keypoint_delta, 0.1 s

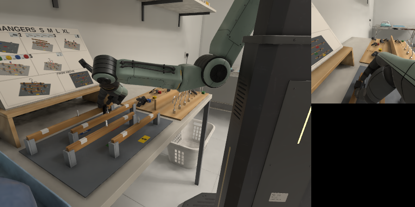R -212 265 692, -49 82 30, 51 0 86, 15, tips 21 31 148, 21 76 150, 8 54 76, -13 52 67. Base. Camera 346, 1 36 93, 100 -2 0

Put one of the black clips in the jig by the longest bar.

R500485501495500493503500507t499495500i499509500m500499505r500498505 B500500500
